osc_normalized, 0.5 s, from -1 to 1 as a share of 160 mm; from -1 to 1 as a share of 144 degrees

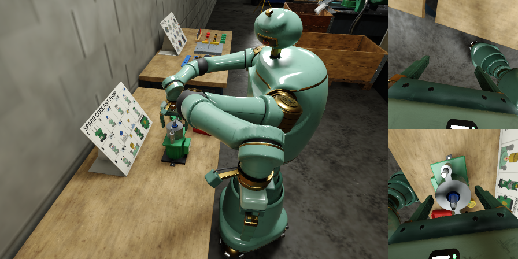R 466 54 184, 0 0 -100, 100 -6 0, 100. L 205 580 360, 0 0 -100, 0 -100 0, 110. Base. Camera 299 899 853, 7 -78 -63, -99 -10 2

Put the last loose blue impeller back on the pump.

[-0.009, -0.066, 0.387, 0.000, 0.000, 0.000, -0.81, 0.000, 0.000, 0.000, 0.000, 0.000, 0.000, -1.00, 0.000, 0.000, 0.000]
